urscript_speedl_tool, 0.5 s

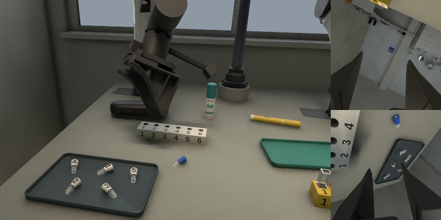R -9 197 475, -23 82 -52, 42 -40 -82, 50. L 424 167 386, -39 24 -89, 92 22 -34, 75. Camera 1083, 1 38 92, 100 -2 0

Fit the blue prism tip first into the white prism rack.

speedl(in_tool([0.065, 0.071, 0.048, 0.27, -0.32, -0.58]), a=5) # right
rq_move(84) # right
speedl(in_tool([0.000, 0.000, 0.000, 0.00, 0.00, 0.00]), a=5) # left
rq_move(0) # left
